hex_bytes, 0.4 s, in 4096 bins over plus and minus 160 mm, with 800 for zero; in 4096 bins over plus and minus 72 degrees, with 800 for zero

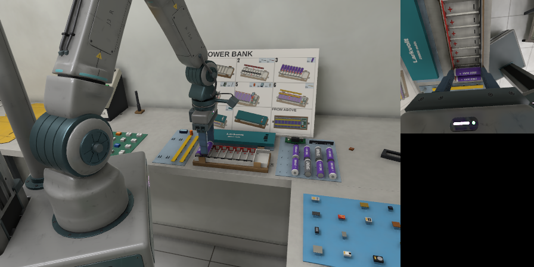R -13 450 805, 0 100 0, -29 0 -96, 64. Base. Camera 501, -4 46 89, 100 8 0

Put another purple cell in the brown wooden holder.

7FF7FB846800800800804800800800
